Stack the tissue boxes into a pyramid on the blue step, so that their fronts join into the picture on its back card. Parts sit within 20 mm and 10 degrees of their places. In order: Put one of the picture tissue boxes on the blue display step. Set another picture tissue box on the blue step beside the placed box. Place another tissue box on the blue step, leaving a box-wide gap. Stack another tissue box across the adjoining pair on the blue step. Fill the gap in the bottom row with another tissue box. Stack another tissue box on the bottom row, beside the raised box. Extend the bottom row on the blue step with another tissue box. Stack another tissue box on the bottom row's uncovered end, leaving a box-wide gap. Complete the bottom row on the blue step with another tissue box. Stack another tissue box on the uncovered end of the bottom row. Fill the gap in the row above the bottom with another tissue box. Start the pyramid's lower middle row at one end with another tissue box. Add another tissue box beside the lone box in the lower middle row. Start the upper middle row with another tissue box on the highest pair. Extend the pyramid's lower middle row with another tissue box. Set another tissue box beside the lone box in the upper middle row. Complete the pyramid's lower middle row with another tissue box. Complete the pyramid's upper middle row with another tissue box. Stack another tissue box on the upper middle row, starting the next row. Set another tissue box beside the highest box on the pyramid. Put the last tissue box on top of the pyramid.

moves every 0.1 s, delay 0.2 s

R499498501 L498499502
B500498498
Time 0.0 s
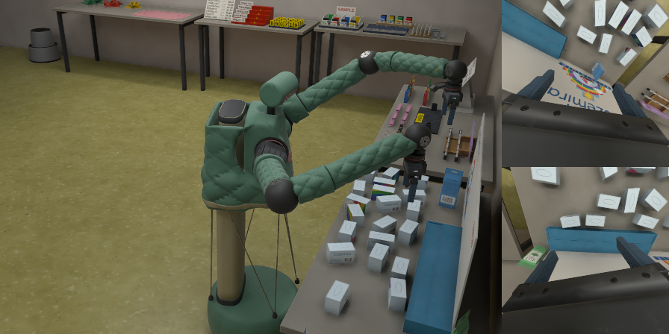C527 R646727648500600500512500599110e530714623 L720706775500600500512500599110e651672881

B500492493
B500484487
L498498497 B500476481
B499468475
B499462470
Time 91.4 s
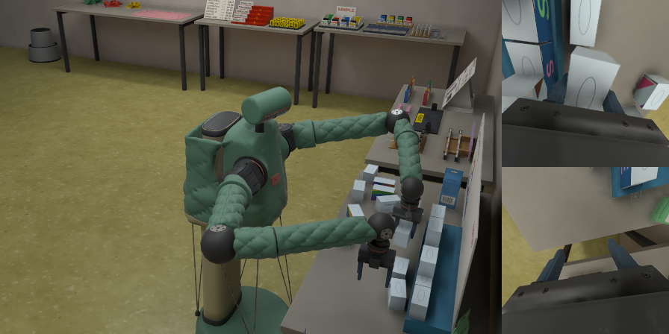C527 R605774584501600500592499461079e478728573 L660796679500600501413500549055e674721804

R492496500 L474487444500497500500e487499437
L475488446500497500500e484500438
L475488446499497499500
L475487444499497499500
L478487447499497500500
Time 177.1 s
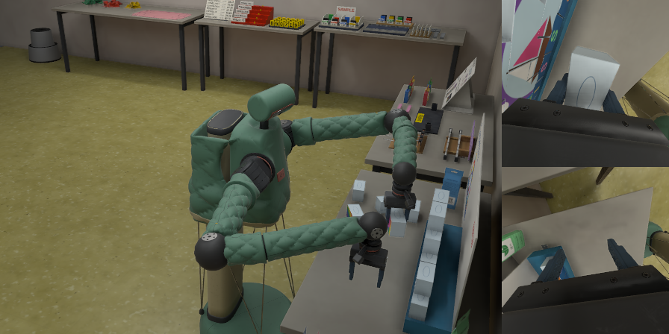C527 R600773582500600500408500539079e476740581 L645771661500600500402500517055e667714786

L499493446499512500500
L507496452499510499500
L517499460499507499500
L524500470499505499500
L530502478
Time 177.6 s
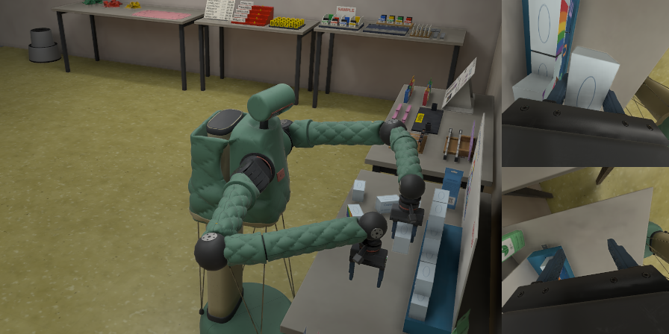C527 R600773582500600500408500539079e476739581 L646769632499600500407499537055e656716760

L534503484
L532504489
L525503492500500500500
L519501496
L511500498
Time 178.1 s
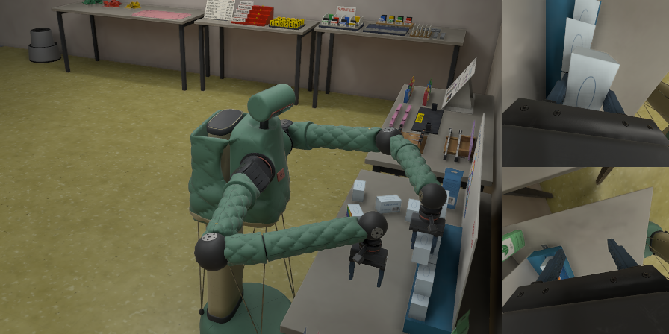C527 R600773582500600500408500539079e476739581 L661771623499600500408499539055e651721750

L505499500
hold
hold
hold
L500498502
hold
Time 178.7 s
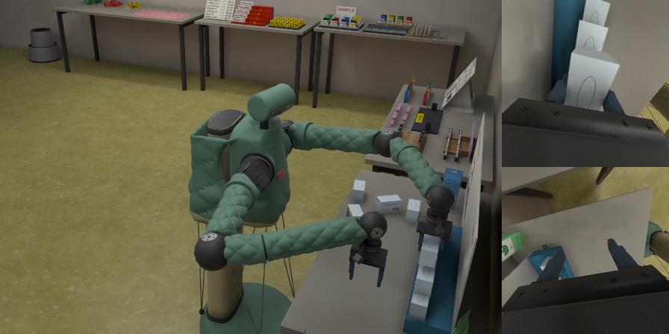C527 R600773582500600500408500539079e476739581 L665771622499600500408500539055e650721749

L500497503
hold
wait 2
L502503506
L505509510
L505513509
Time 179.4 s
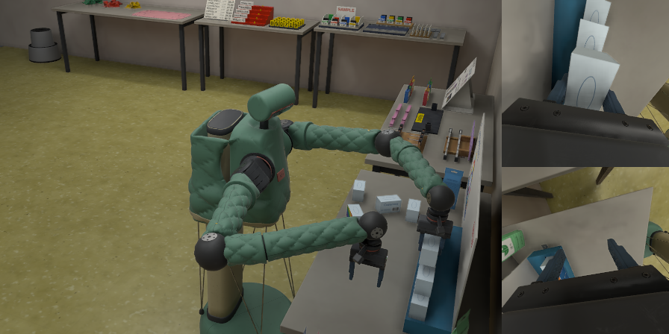C527 R600773582500600500408500539079e476739581 L665771622499600500408500539055e651721750

L502514505
L499512502
L499508501
L499503501
hold
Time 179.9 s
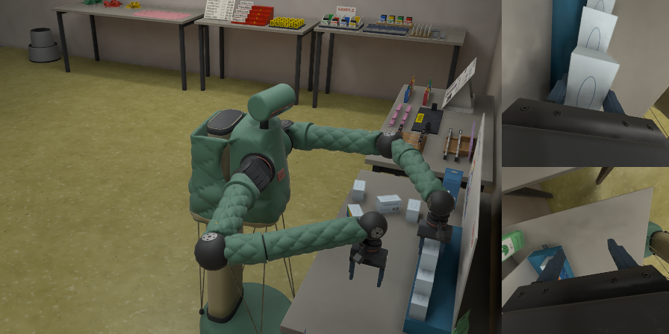C527 R600773582500600500408500539079e476739581 L667779624499600500408499539055e653725752

hold
L499499502500500500524
hold
L499499502
hold
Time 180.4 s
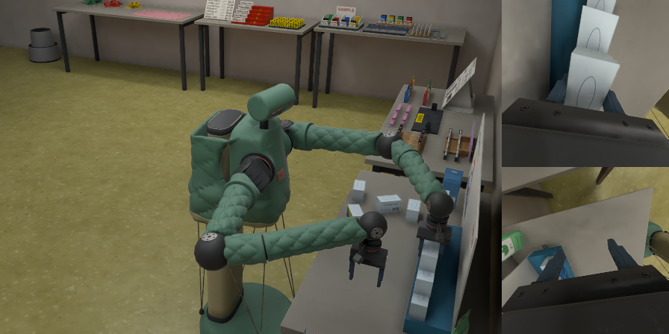C527 R600773582500600500408500539079e476739581 L667779624500600500408500539067e653725752

hold
hold
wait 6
R500499507500496500500 L498493501
R501500515500492500500 L498485501
R503502525500487500500 L499475502
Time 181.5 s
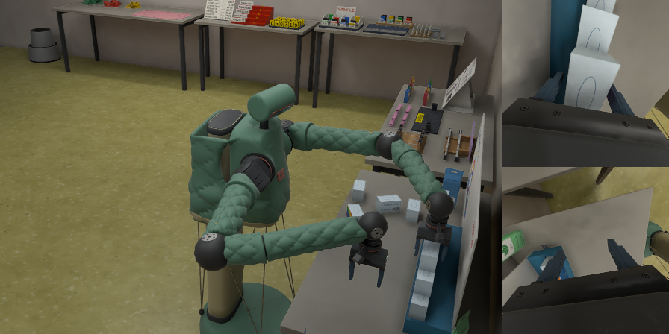C527 R600773583500600500407500537079e476739581 L667779624500600500408500539079e653725752

R504505535500481500500 L500466503
R506507547500474500500e515487499 L500457505
R508509556500469500500 L500451509
R509508562500466499500 L501453519
R509511564500464500500 L502459529
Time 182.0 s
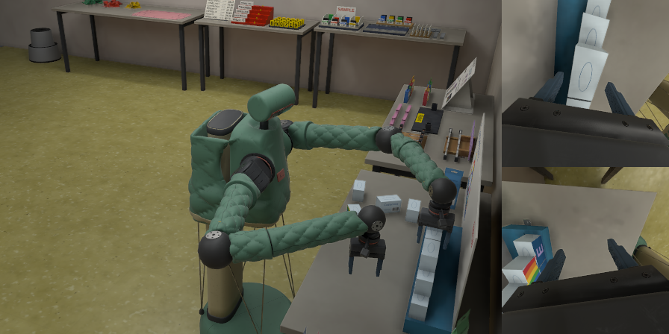C527 R604777603500600500400500499079e480735580 L667761626500600500408500539079e651716753

R509511565500464500500e532479499 L503469541
R510511566501463500500e537477500 L504476550
R510510565501464500500e540477501 L506484557
R509510564501464500500e545478503 L505487561
R509511564501464500500e550478505 L505488564500500500500
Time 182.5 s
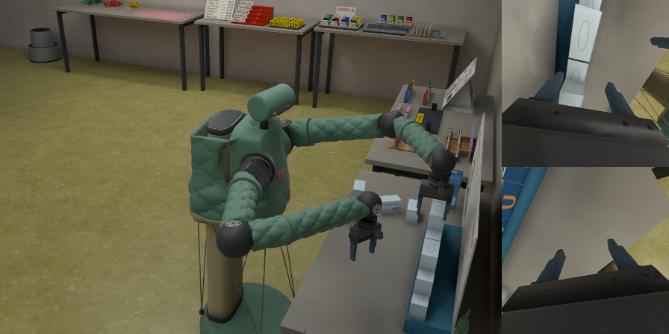C527 R609783636500600500422500438079e497724580 L669746647500600499408500539079e661707774

R508511564501465500500e553479507 L505489563
R508511564500464500500e558480510 L505490563e513498552
R509510564500463499500e562481513 L505490564e510498553
R510510564501464500500e564484516 L505491563
R510511565501464500500e568486520 L505494563
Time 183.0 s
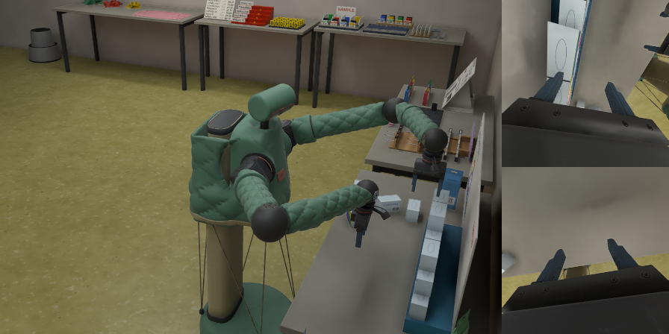C527 R614790669500600499477499403079e525712585 L673740680500600499408501539079e669703807

R509511564501465500500e568490524 L505502561
R509511563501464500500e569493529 L505508560
R509511564500464500500e570496532 L505514560
R509510564500464499500e569500537 L505519559
R510511565501464499500e567502540 L505523559
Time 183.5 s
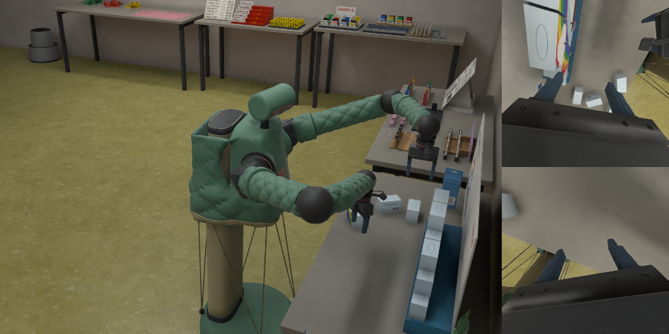C527 R620797703499600500542500409079e561704599 L676743712500600499408501539079e672707838

R510511565501464500500e566505545 L504524558
R509511564500464500500e563509547 L504525558
R509510563501464500500e558511549 L505525557
R508511560501466500500e552513548 L505525556
R508510558501467499500e548515550 L504525557
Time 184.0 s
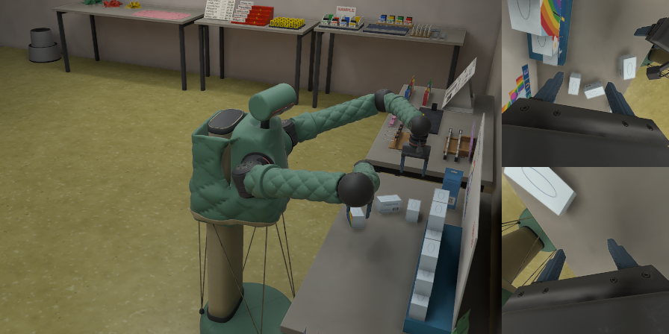C527 R626803740499600500592501462079e595705623 L680758746500600499408500539079e669716868

R506509549500472499500e538515542 L504524554
R505506539501477500500e529515535 L504522551
R503504526501484500500e519512523 L503519542
R501502516501490500500 L501515533
L500510522
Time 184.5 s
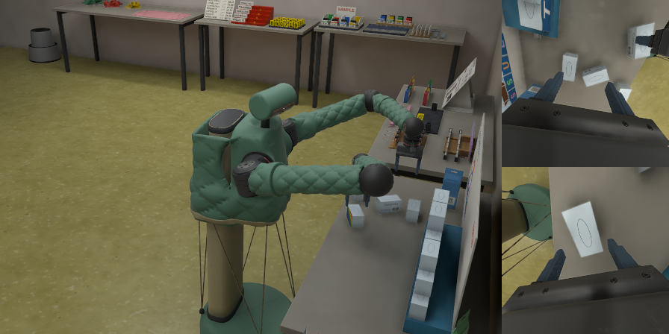C527 R630808762499600500600501503079e613710644 L683770773500600499408500539079e659726894

R499499501500499499500 L500505514
L500501506
R499499500500500500500
hold
hold
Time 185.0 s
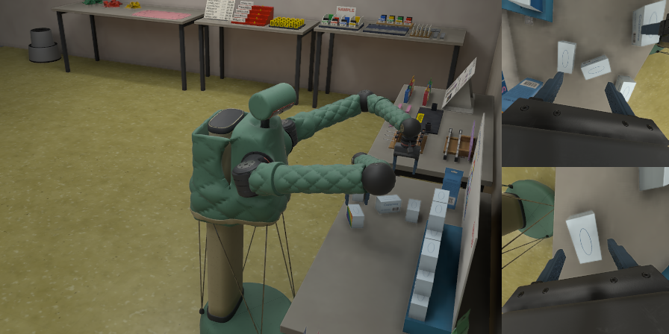C527 R630808763500600500600500506079e615710646 L684773778500600499408500539079e656729901

hold
hold
R498498498 L498498498
R498499497 L498499497
L498499497
R499499499
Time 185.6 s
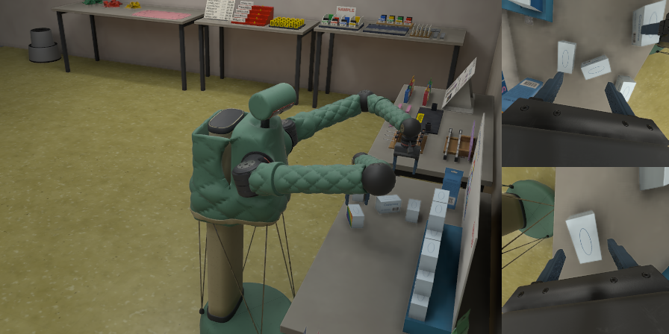C527 R630808763500600500600500506079e615710645 L684773778500600499408500539079e656729900

hold
hold
R499505500
R500513499
R500522499
R499527499
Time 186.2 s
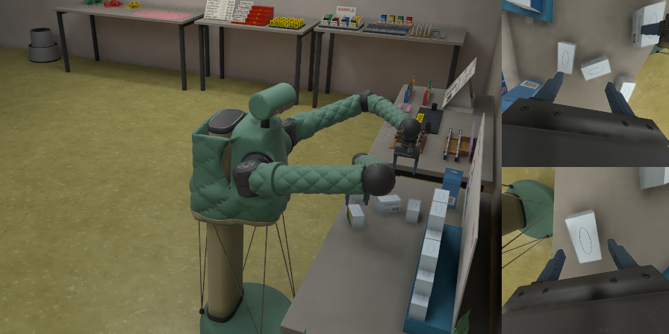C527 R630810763500600500600500506079e615712646 L683773778500600499408500539079e656729900

R498528500e508519504
R498525500
R498519500500500499500
R499512500
R499504499
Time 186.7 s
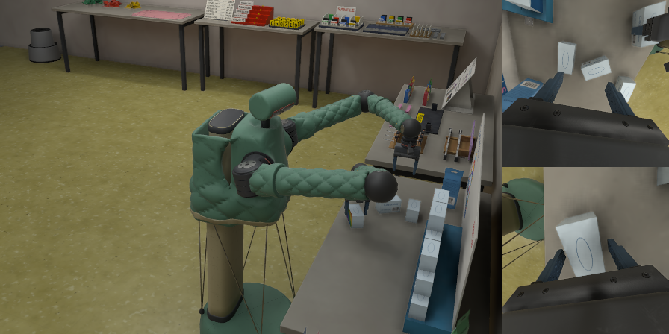C527 R630825762500600500600500506079e619720647 L684773778500600499408500539079e656729900

hold
hold
R499499500
hold
hold
hold
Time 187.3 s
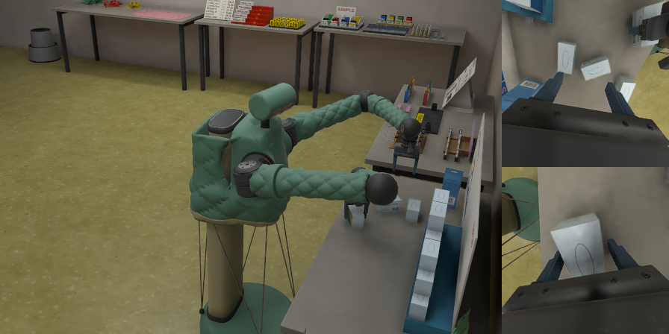C527 R630826762500600500600500505079e619721648 L684773778500600499408500539079e656729900

R499499500
hold
hold
hold
R499499499500500500473
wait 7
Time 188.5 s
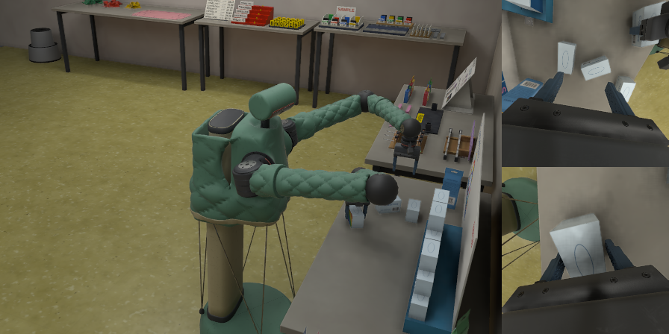C527 R630826762500600500600500505055e619721648 L684773778500600499408500539079e656729900

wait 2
R498494500 L500502499
R499489499 L503508499
R500483494 L507516498
R500478487500501500500 L512524497500499500500
R501471477500503500500e481484475 L516532497
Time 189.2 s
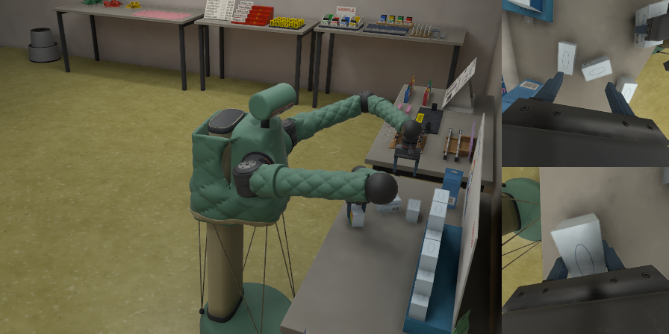C527 R630823762500600500600500505054e618719646 L685777777500600499408500539079e657731900

R503466467500504500500e473483467 L519541497500498499500e508517493
R505465456500505500500e465484459 L520544496e509518491
R505467449500506500500e461488455 L519541496500499499500e507518488
R507466445500506500500e456489454 L518535497500499500500
R507466443500506500500e454491457 L514529498500499500500
